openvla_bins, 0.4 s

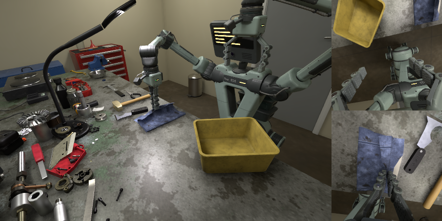R -49 -24 791, 8 87 49, -57 -37 74, 5. L 272 -148 593, 8 87 49, -60 -35 72, 116. Camera 1316, -8 -87 -49

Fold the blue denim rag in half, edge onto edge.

127 133 138 128 130 129 35 128 128 128 128 128 128 255
